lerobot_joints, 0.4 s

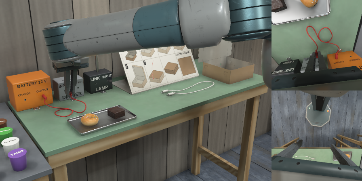R joints 108 12 -80 126 -68 90 -65, 361 22 332, 0 0 -100, 0 100 0, 128. L joints 74 46 -81 68 71 -68 31, 783 443 61, 30 4 -95, -12 99 0, 12. Torso joints 727. Base. Camera -399 702 522, 84 -40 -36, -43 -90 -2
{"right_j1.pos": 107.8, "right_j2.pos": 12.0, "right_j3.pos": -80.2, "right_j4.pos": 125.9, "right_j5.pos": -68.1, "right_j6.pos": 90.5, "right_j7.pos": -64.5, "right_grip.pos": 100, "left_j1.pos": 73.6, "left_j2.pos": 46.0, "left_j3.pos": -81.0, "left_j4.pos": 68.1, "left_j5.pos": 71.1, "left_j6.pos": -67.8, "left_j7.pos": 30.9, "left_grip.pos": 9, "t1.pos": 727.3, "forward.pos": 0.0, "left.pos": 0.0, "turn_left.pos": 0.0}

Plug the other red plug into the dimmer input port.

{"right_j1.pos": 107.8, "right_j2.pos": 11.9, "right_j3.pos": -80.2, "right_j4.pos": 125.9, "right_j5.pos": -68.1, "right_j6.pos": 90.5, "right_j7.pos": -64.4, "right_grip.pos": 100, "left_j1.pos": 73.4, "left_j2.pos": 43.6, "left_j3.pos": -80.5, "left_j4.pos": 62.7, "left_j5.pos": 71.1, "left_j6.pos": -66.8, "left_j7.pos": 29.3, "left_grip.pos": 0, "t1.pos": 727.3, "forward.pos": 0.0, "left.pos": 0.0, "turn_left.pos": 0.0}
